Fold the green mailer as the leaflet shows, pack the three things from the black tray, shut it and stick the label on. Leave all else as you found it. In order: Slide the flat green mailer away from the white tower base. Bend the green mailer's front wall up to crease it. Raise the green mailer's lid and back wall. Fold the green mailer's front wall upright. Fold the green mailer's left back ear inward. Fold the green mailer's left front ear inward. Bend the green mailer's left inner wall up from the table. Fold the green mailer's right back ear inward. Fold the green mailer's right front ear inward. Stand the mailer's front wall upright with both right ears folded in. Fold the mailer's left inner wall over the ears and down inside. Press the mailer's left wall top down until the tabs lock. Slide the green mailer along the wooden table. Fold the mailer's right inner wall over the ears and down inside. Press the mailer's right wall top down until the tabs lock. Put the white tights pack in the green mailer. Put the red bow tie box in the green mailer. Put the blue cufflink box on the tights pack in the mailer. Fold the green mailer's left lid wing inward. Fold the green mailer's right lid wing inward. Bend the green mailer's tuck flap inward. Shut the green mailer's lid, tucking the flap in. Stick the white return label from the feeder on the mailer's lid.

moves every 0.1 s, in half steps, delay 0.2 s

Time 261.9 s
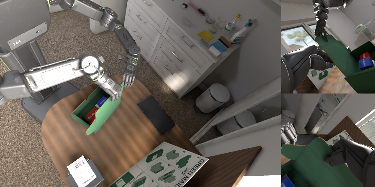C559 R505661336513599494592486463000t514533604i518543606m505541605r490539602l477540592e412617309 L513683363490570430511571570000t512464605i517456606m503459605r489458602l477456592e482664473

L459498468494456501500
L467496468496454499500
L473496467496452499500
L479496468498450500500
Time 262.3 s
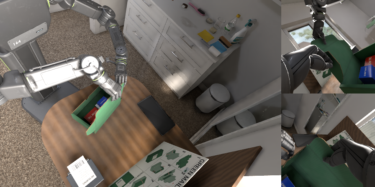C559 R505661336513599494592486463000t514533604i518543606m505541605r490539602l477540592e412617309 L506683359505567426495574567000t512464605i517457605m503459605r489458602l477456592e481663477

L485500469500450500500
Rt502531483m500489494 L491502470502450500500
L495504469502450500500
L498502467502450500500t501497499
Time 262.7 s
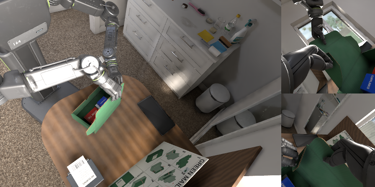C559 R505661336513599494592486463000t514533604i518543606m505541605r490539602l477540592e412617309 L503682354525566429478575562000t512464605i517457605m503459605r489458602l477456592e487655471

L502502466502450500500i500501500
L509502461502452500500
L515502460502456500500
L514500468502470500500
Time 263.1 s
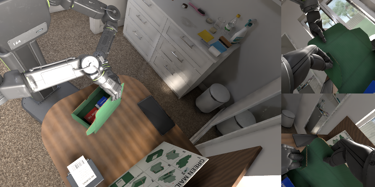C559 R505661336513599494592486463000t513533604i518543606m502541605r490539603l477540592e412617309 L504682349543566439461575554000t512465605i518457605m503459605r489458602l477456592e488658461

L507500483502486498500m500499500
Rt501531483m503489493 L495500505500508498500
L488500524500528498500
L486500534500542500500i500502499
